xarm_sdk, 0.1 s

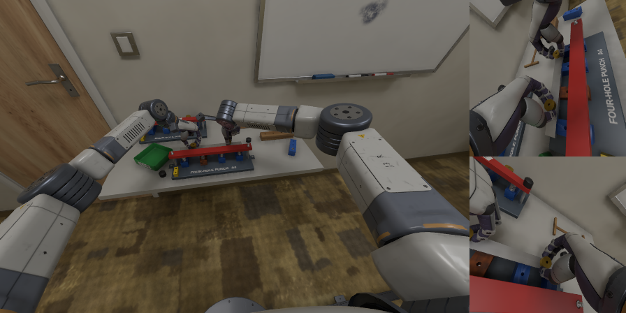R 715 -77 57, 0 0 -100, 98 -22 0, 19, tips 16 29 124, 23 63 124, 6 64 125, -10 42 56, -22 42 51. L 716 84 56, 0 1 -100, -52 85 1, 19, tips 15 -30 124, 23 -65 125, 6 -63 124, -10 -43 56, -22 -42 51. Base. Head -9 44. Camera 131 -12 517, 72 -12 -69, -16 -99 0
right.set_servo_cartesian([715.4, -76.6, 56.8, -179.9, 0.1, 77.3])
right.set_gripper_position(171)
right.move_thumb(15.6, 29.1, 123.9)
right.move_index(23.3, 62.9, 124.2)
right.move_middle(6.3, 63.8, 125.4)
right.move_ring(-9.7, 41.7, 56.5)
right.move_little(-21.9, 42.0, 51.2)
left.set_servo_cartesian([716.1, 83.7, 56.1, 179.6, 0.0, -148.4])
left.set_gripper_position(166)
left.move_thumb(14.8, -29.9, 123.9)
left.move_index(23.4, -64.6, 125.3)
left.move_middle(6.0, -62.7, 124.0)
left.move_ring(-10.4, -42.6, 55.9)
left.move_little(-22.0, -41.6, 51.1)
base.move(0.0, 0.0, 0.0)
head.move(-9.2, 43.6)

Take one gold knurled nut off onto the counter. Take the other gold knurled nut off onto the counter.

right.set_servo_cartesian([715.3, -77.6, 57.8, -179.9, 0.1, 100.3])
right.set_gripper_position(35)
right.move_thumb(15.6, 49.0, 116.9)
right.move_index(22.3, 56.9, 122.2)
right.move_middle(5.3, 51.8, 120.4)
right.move_ring(-10.8, 42.4, 55.8)
right.move_little(-21.5, 41.6, 51.5)
left.set_servo_cartesian([716.0, 82.7, 56.1, 180.0, 0.3, -125.4])
left.set_gripper_position(30)
left.move_thumb(16.8, -47.9, 117.9)
left.move_index(22.0, -55.1, 122.7)
left.move_middle(5.9, -57.6, 121.8)
left.move_ring(-10.7, -42.9, 55.5)
left.move_little(-21.3, -40.8, 51.6)
base.move(0.0, -0.1, 0.0)
